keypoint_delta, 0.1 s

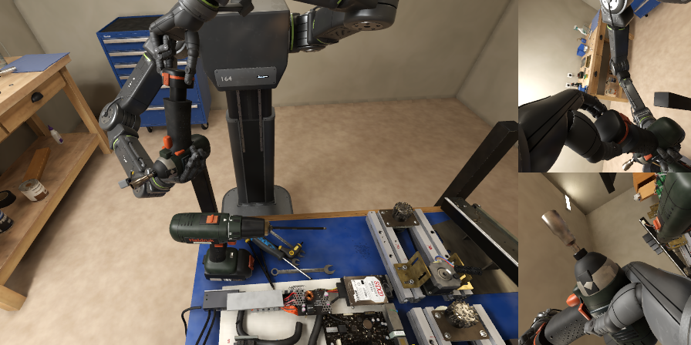R -174 331 409, 36 -91 20, 79 18 -59, 48, tips 12 6 106, 17 79 107, 3 55 106, -11 66 102, -23 68 92. L -160 194 456, -19 90 -38, 85 -4 -53, 40, tips 13 -13 105, 20 -65 105, 6 -65 105, -8 -36 47, -18 -35 43. Camera 699, -3 71 71, 100 4 0

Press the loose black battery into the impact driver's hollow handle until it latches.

R500498500513502492489497510t504531497i500491501m500491497r500500500l500498500 L499502500489501507513499491t504459484i497521494m499521493r500500500l500501501
